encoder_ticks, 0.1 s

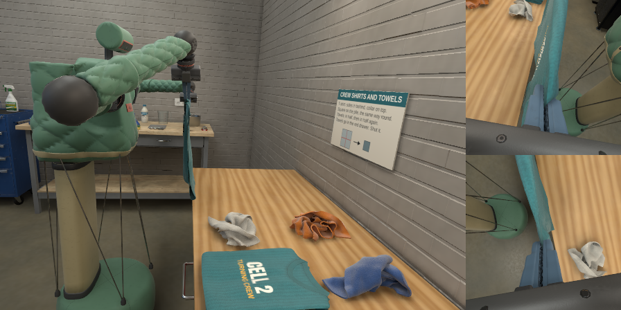R joints 89 84 -55 139 -56 91 -29, 435 -316 1329, 6 38 -92, 100 0 6, 2. L joints 75 98 -69 138 140 -62 -61, 439 326 1226, -1 -79 -61, -100 1 1, 2. Torso joints 754. Base. Camera 443 -1503 1387, 16 96 -24, 99 -15 7
3057,2998,1425,3626,1416,3079,1722,2,2903,3168,1264,3617,3643,1345,1356,2,754,0,0,2048

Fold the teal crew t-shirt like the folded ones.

3016,3017,1404,3644,1383,3048,1702,3,2869,3166,1234,3617,3615,1371,1328,0,754,0,0,2048
